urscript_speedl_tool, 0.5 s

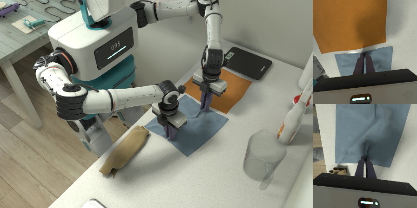R 30 913 666, 4 100 5, 71 1 -70, 8. L 181 913 810, -4 100 -5, 75 0 -66, 8. Base. Camera 1837, -2 74 68, 100 3 0

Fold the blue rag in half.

speedl(in_tool([-0.001, 0.005, -0.016, 0.00, 0.00, -0.01]), a=5) # right
rq_move(242) # right
speedl(in_tool([-0.001, 0.001, -0.016, -0.02, 0.00, 0.00]), a=5) # left
rq_move(243) # left
set_base([0.000, 0.000, 0.000])
